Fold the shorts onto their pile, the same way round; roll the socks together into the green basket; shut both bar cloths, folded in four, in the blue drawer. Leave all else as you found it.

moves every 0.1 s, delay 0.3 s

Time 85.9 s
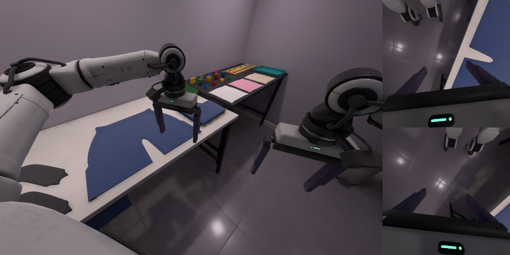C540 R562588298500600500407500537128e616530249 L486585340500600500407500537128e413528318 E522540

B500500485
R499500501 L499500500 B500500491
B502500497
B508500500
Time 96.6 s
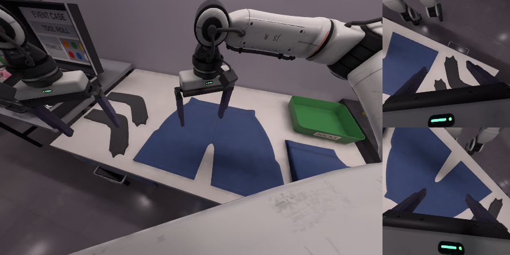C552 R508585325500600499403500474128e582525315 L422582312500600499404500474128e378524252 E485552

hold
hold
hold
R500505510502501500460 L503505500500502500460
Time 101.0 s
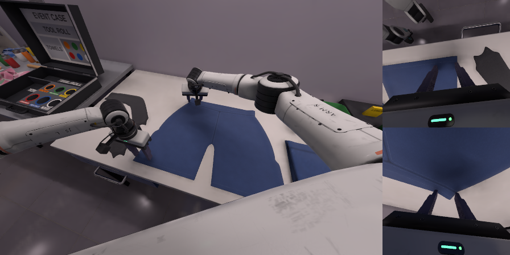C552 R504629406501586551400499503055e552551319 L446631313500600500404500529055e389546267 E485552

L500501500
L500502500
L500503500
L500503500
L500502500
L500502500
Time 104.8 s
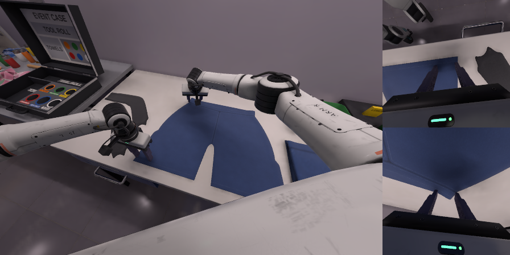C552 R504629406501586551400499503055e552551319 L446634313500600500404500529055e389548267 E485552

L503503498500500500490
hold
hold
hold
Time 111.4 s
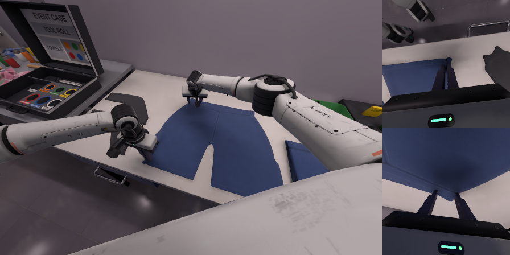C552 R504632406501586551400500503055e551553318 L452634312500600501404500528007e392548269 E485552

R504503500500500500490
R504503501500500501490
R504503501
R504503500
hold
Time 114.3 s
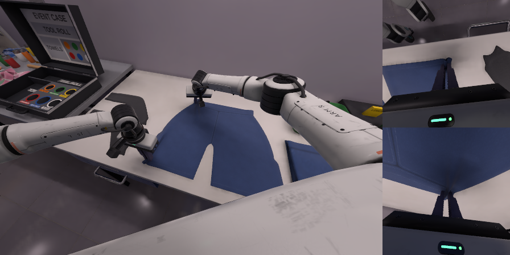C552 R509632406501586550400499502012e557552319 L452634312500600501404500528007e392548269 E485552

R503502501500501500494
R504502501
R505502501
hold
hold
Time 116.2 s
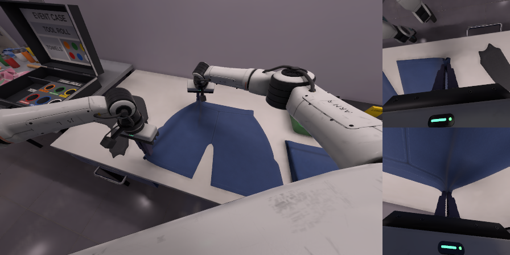C552 R512624405504588548400501506005e560547320 L455619312500600500404500528007e393541271 E485552

R506490499499502500500 L512482497
R507490498 L513483497
R507490498499502500500 L514483497
R508490498 L515483497
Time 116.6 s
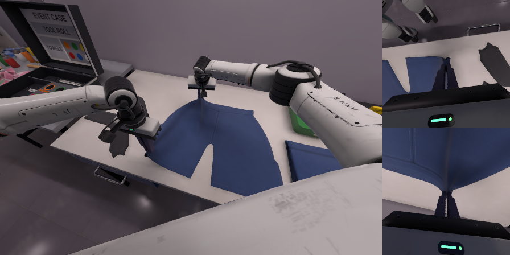C552 R513620404504588547400500508005e561545320 L459612311500600500404500528007e395539273 E485552

R509490498499502500500 L516484496499501499500
R509490497499502500500 L517485496
R509490497499502500500 L518485496499500498500
R510491497499502500500 L518486495499500497500
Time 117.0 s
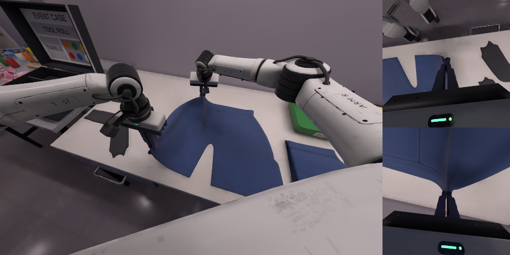C552 R517615404506589545401501511005e565542320 L466604310500600500404500528007e399534276 E485552

R510492497 L519487495499500497500
R511492497499501500500 L520487495499500497500
R511492497499502500500 L521488495499500497500
R511493497499502500500 L521489495499500497500
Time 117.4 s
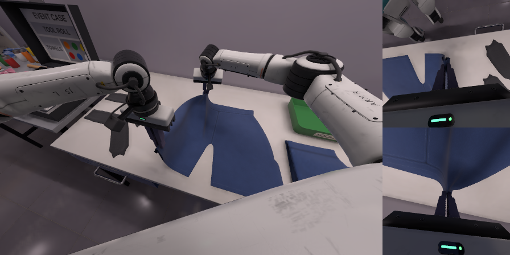C552 R521611402507590544401501514005e570540320 L474597308503600498404504529007e403532279 E485552

R511494496499502500500 L521491494499500497500
R512495496498502500500 L521492494499500497500
R512495497 L521492494500500497500
R512495497499501500500 L520492495499500497500
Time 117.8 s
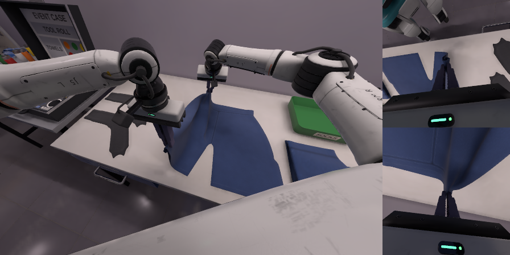C552 R525608401508590543401501516005e573538319 L482593306507600497404507529007e407531281 E485552

R511495496499502500500 L520493494499500497500
R511496497 L520494494499500496500
R511497497499502500500 L520495494499500496500
R511497496 L520496495499500497500
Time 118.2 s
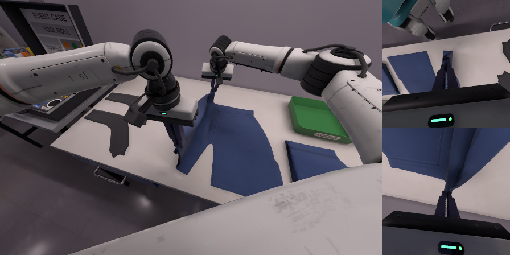C552 R531605399508591541402501519005e578537318 L492589303511599496405512528007e414530283 E485552

R511498497499501500500 L519497495499500497500
R511499497499501501500 L518498494
R510499497499502501500 L517499494500500497500
R510499497 L517499495500500497500
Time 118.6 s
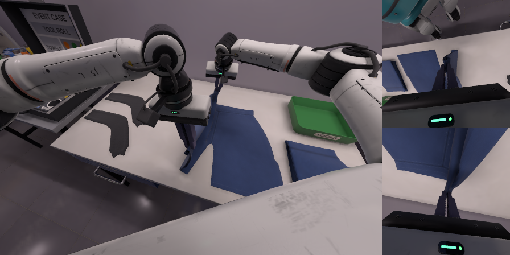C552 R535604398509591540402501521005e581536317 L500587301516599495406517528007e417530285 E485552

R509499497499501500500 L517499495499500497500
R510499497 L517499495
R509500498499501500500 L516499495499500498500
R509500498499502500500 L516499496499500497500
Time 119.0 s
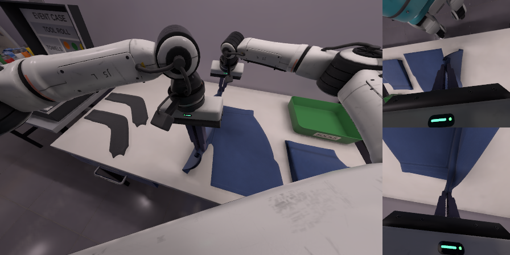C552 R540603396509592538403500523005e586536316 L508586298520598494406521528007e423531287 E485552

R509500497 L515500496
R508499497500501500500 L514500495500500498500
R505499498 L509500497
L503500499
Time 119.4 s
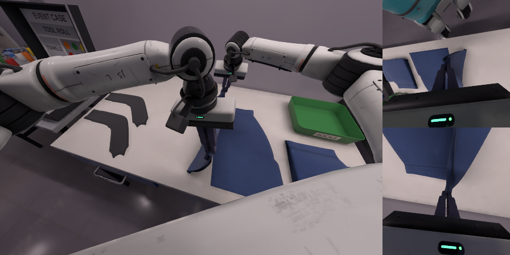C552 R544603396510592537403500524005e588536315 L515586297523597492407524528007e426531287 E485552

hold
hold
hold
R505501499499501500500 L506500498499500499500
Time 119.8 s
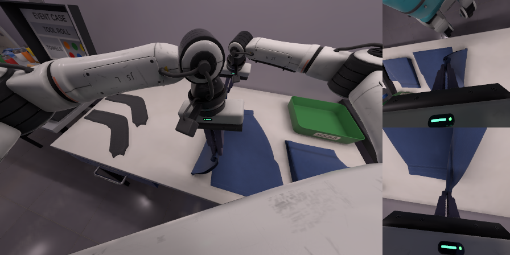C552 R546603395510592537403500525005e590536314 L519586295525597492407526528007e429532288 E485552

R510501497 L511500496499500498500
R513502496499501500500 L514501495500500497500
R512502496499502500500 L515501496500499497500
R512502496 L515502495499500497500
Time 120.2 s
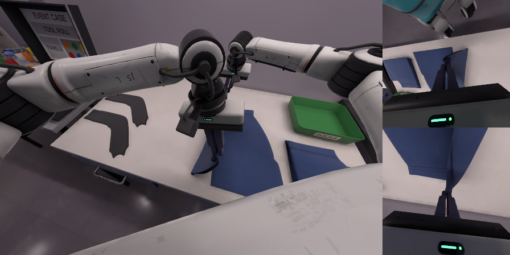C552 R548603394510593536403501526005e591536314 L521586295526596491408527528007e430532288 E485552

R512503496499501501500 L515503495499500497500
R513504496499502501500 L515503495499500497500
R513505496499502500500 L516503494499500497500
R513505496499502500500 L517504494499500496500
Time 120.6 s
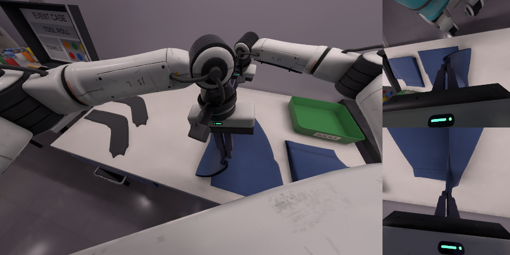C552 R552604393511593535404501528005e594536312 L526587293529595491409531527007e433534288 E485552

R513506496499502500500 L518505495499500496500
R513506496499502500500 L518505494499500496500
R514506496499502501500 L518505494499500496500
R513507496499502501500 L517506494499500496500
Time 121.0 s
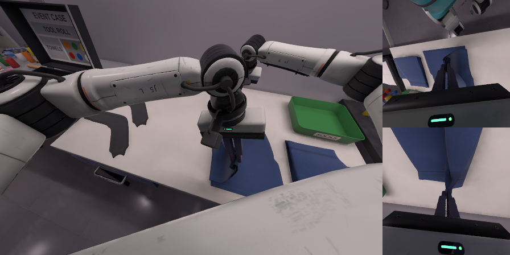C552 R559607391511594533405500531005e598537310 L534589290534593489411536527007e438537289 E485552

R512508496498502500500 L517506494499500496500
R510508497498502500500 L516506494499500496500
R510509497499502501500 L516507495499500496500
R511510497499502501500 L516508495499499496500
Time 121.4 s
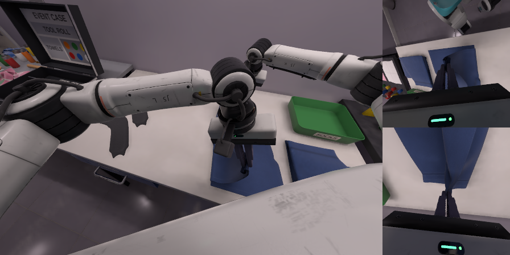C552 R564609389511594531406500533005e601537308 L541591288539591488412541526007e441539289 E485552

R510510497499502500500 L515508495499500496500
R509510498499502500500 L514508495499500496500
R508510498499502500500 L512509496499500496500
R507510498500502500500 L512509496499500496500
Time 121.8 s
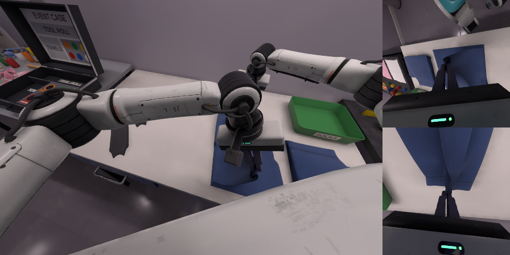C552 R568613388511595529407500536005e603539307 L548594286544589487415546525007e444543289 E485552

R506511498500502500500 L512508496499500497500
R506511498499502500500 L511508495499500497500
R506509498 L509508496500500497500
R503505499 L505505498500500498500
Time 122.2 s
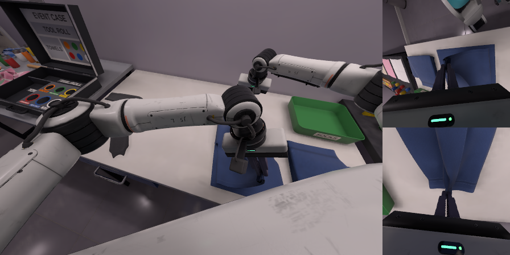C552 R572618387512595527408500539005e604540306 L554598284549586485418551524007e446547288 E485552

L502501499
hold
hold
hold
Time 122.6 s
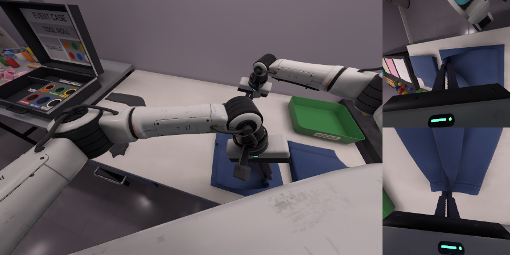C552 R574622386512596526408500540005e604542305 L558601282552584485420554524007e448550287 E485552

hold
R500504500498501501500
R499508500497502502500
R498510500497503502500
R498510499497502502500
R499509499497502502500
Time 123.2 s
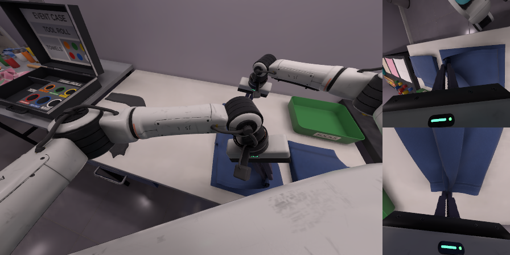C552 R574623386511596524409500541005e603542306 L558601282552584485420555524007e448550287 E485552

R499508500497502502500
R499505500
R500502500
hold
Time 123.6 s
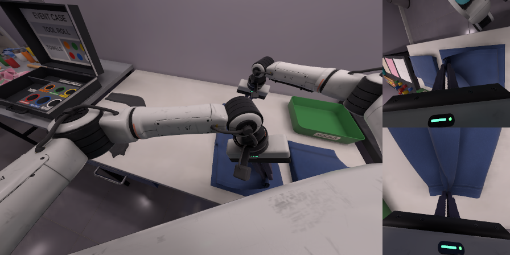C552 R574627386510598520410500544005e601544307 L558601282552584485420554524007e448550287 E485552

hold
R500500500500501500531
R500500500
R500500501500500499500
R501501500
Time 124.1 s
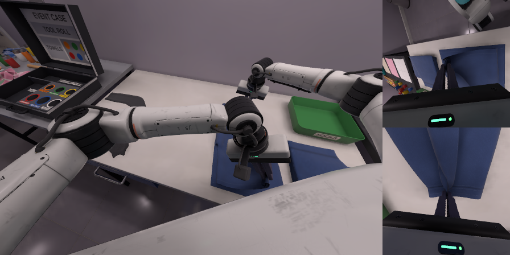C552 R574628386509598518411500545005e600544308 L558601282552584485420554524007e448550287 E485552

R504502497
R509504494
R511504493
R511503493
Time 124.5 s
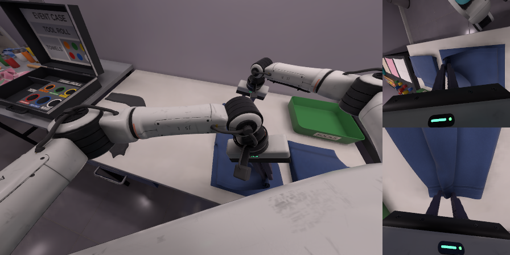C552 R574628385510598518411501545036e600544308 L558601282552584485420555524007e448550287 E485552

R513502494
R514501494
R515501494
R515501494
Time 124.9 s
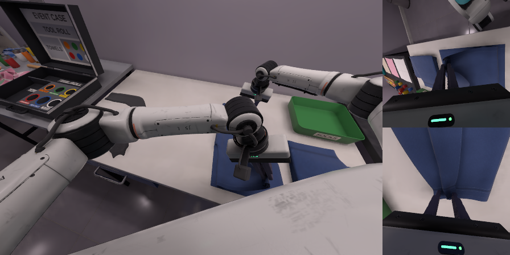C552 R580630382510598518411500545036e605544305 L558601282552584485420555524007e448550287 E485552

R516501494
R516500494
R516500493
R516499493
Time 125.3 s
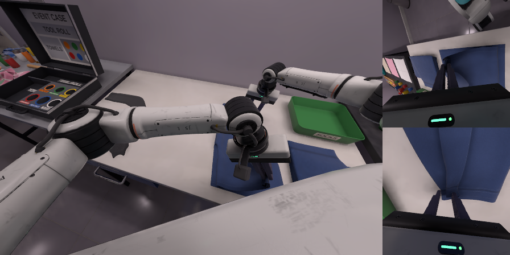C552 R585630380510598518411500545036e608544302 L558601282552584485420555524007e448550287 E485552

R516496492
R516492491
R513489491
R510487491
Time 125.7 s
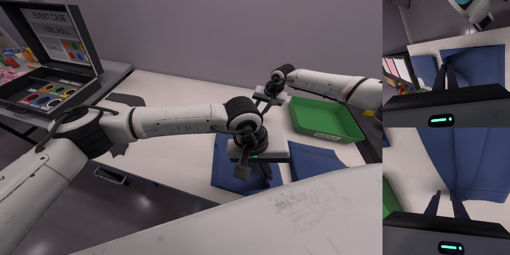C552 R593630377510598518411500545036e612543298 L558601282552584485420555524007e448550287 E485552

R506486492
R503486493
R500487493
R499487492
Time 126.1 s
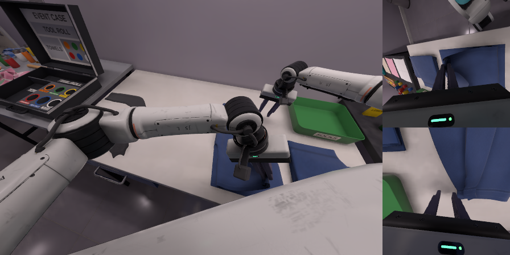C552 R598625373510598518411500545036e617541293 L558601282552584485420555524007e448550287 E485552

R499487492
R499486493
R498486493
R498487492
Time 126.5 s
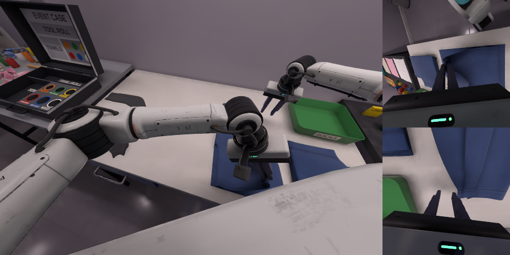C552 R598618369510598519411500545036e621539289 L558601282552584485420555524007e448550287 E485552

R498487491
R498487492
R498487493
R498488493
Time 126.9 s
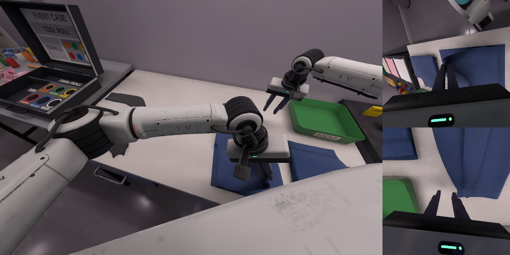C552 R597612366510598519411500545036e623537286 L558601282552584485420555524007e448550287 E485552

R499492495
hold
hold
hold
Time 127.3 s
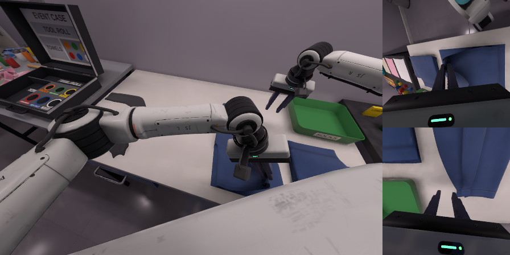C552 R596607363510598518411500545036e624536284 L558601282552584485420555524007e448550287 E485552

hold
R499500501 L499500501 B500500498
R497500502 L499500501500499500500 B500500496
R497500502500499500500 L499500501 B500500493
R496500502 L498500501 B500500491
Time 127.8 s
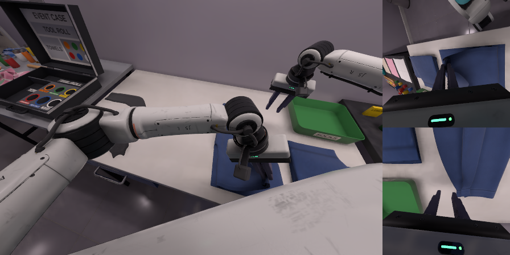C552 R596607363510598518411500545036e624536284 L558601282552584485420555524007e448550287 E485552

R494500504500499500500 L497500502500499500500 B500500490
R491500505500498500500 L496500503500498500500 B500500488
R489500506 L495500504500498500500 B500500486
R489500507500498500500 L495500504500498500500 B500500484
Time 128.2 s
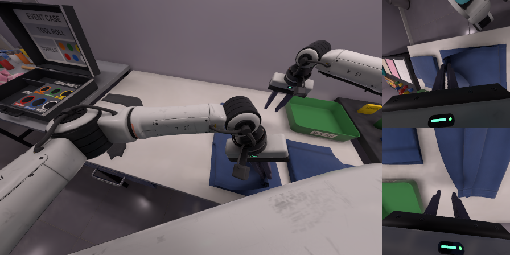C552 R594607365509598518410501544036e623536286 L557601283553584485419554523007e447550287 E485552

R487500508500497500500e494497509 L494499505500497500500 B500500483
R484500509501497500500 L492500505500497500500 B500500481
R482500510501497500500 L492500505499497500500 B500500480
R481500510500496500500 L492500506499497500500 B500500479
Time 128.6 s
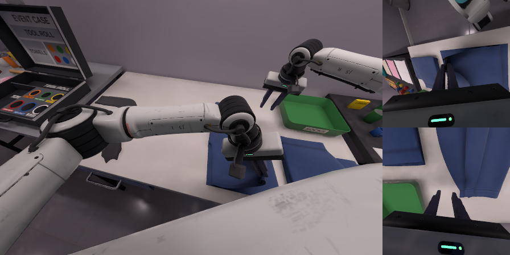C552 R589607368509598518409501541036e620536290 L555601285553584488418554520007e444550287 E485552

R479500510500496500500 L490500507500496500500 B500500478
R478500510500496500500 L490500506500496500500 B500500477
R477500511500496500500 L489500506500496500500 B500500477
R476500511500496501500 L489500507500496500500 B500500477
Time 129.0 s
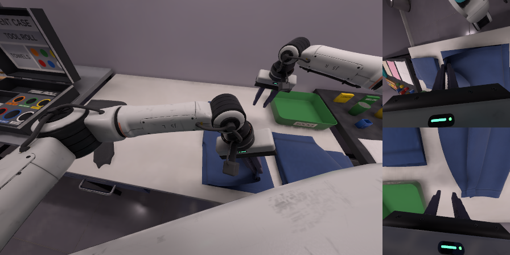C552 R580607372508598519407500536036e616536296 L551601288554584490418555515007e440550287 E485552

R475500511500495500500 L488500507500496500500 B500500476
R475500510500495500500 L489499506500495500500 B500500476
R475500510500496500500 L488499506500495500500 B500500477
R474500510500496500500 L488500506500496500500 B500500478
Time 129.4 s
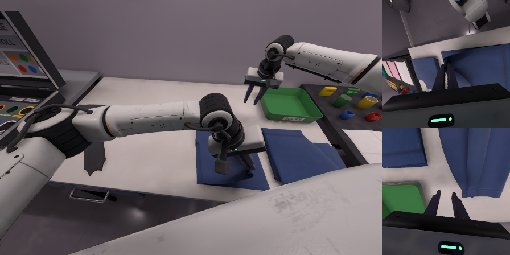C552 R571607376506598520405500530036e610537301 L546601290554584493417555511007e435550286 E485552

R473500509501495500500 L488500506500496500500 B500500478
R475500508501495500500 L488500506500495500500 B500500479
R477500507500496500500 L489500505500496500500 B500500480
R476500507500496500500 L489500505500496500500 B500500482
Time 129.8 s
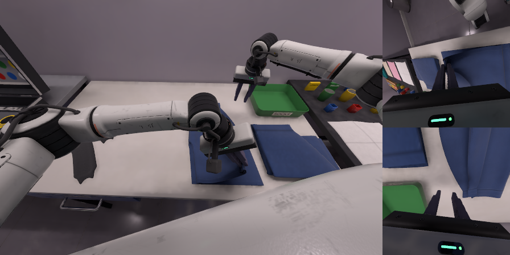C552 R560607381505598520403500524036e602537308 L541601293555584497416555505007e430550286 E485552

R477500507500496500500 L489500504500496500500 B500500483
R479500506500496500500 L489500504500497500500 B500500485
R481499505500497501500 L491500503500497500500 B500500486
R482499504501497501500 L492499503500497500500 B500500488
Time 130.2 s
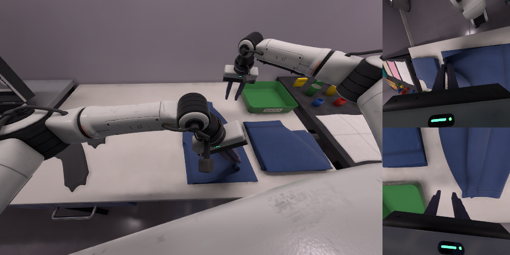C552 R549607384504598520401501517036e594537312 L536601295555584501416555499007e425549285 E485552

R484500503501497500500 L493500503500497501500 B500500490
R486501503 L493500502e494496499 B500500492
R488500503500498500500 L494500502500498500500e494496499 B500500494
R490500502 L495500501 B500500496
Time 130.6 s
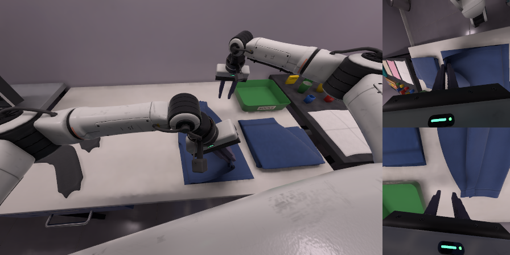C552 R541607386502598521401500512036e588538315 L532601297555584503416555495007e421549284 E485552

R492500501500499500500 L496500501500499500500
R494500501500499500500 L497500501500499500500
R495500501 L498500501500499500500
L499500500
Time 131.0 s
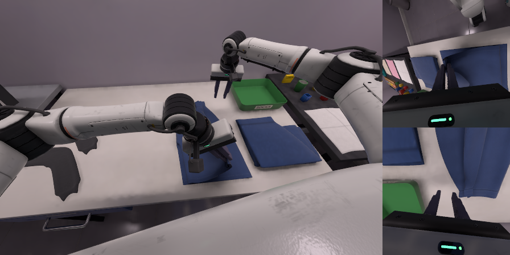C552 R536607387502598521400500509036e584538316 L530601298554584505416554493007e419548284 E485552

hold
hold
R495502495499499500500 L503503500
R490504491498498500500 L505507500
R487506489497497500500 L506509499500500501500
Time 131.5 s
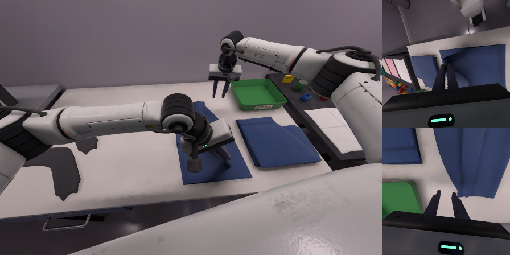C552 R534607387502598521400500509036e583538317 L529601298554584505416554492007e418548284 E485552

R487506488496497500500 L507508499
R486506487496497500500 L508509499500500501500
R485506487497497500500 L507510500
R484507486496497500500 L508511500500500501500
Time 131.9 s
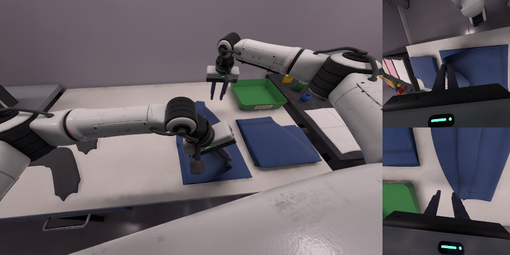C552 R531609384501598518400500506036e581539317 L531604298553584505416554492007e420549284 E485552

R483508485496497500500 L508511499
R483508485496497500500 L508511499500500501500
R484507485496497500500 L508511499
R484507486496496500500 L508511499
